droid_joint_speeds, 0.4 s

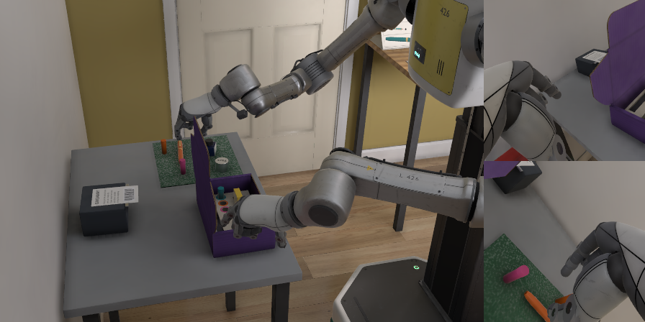R joints 29 29 -38 98 -4 -77 40, 701 -242 102, 19 -31 -93, 98 5 18, 24, tips 14 22 134, 17 79 135, 7 47 80, -11 43 71. L joints 28 67 -31 105 86 -40 8, 652 326 185, 3 -42 -91, -89 40 -21, 74, tips 9 10 133, 16 -112 134, 7 -47 80, -11 -43 72. Torso joints 757. Base. Camera 870 1214 898, -18 -84 -52, -98 22 0

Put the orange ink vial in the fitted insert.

[0.30, 0.02, 0.17, -0.65, 0.28, 0.03, -0.02, 0.76, 0.000, 0.000, 0.000, 0.000, 0.000, 0.000, 0.000, 0.000, 0.000, 0.000, 0.000, 0.000, 0.00, 0.00, 0.00, 0.00, 0.00, 0.00, 0.00, 0.29, 0.000, 0.000, 0.000, 0.000, 0.000, 0.000, 0.000, 0.000, 0.000, 0.000, 0.000, 0.000, -0.002, 0.000, 0.000, 0.000]
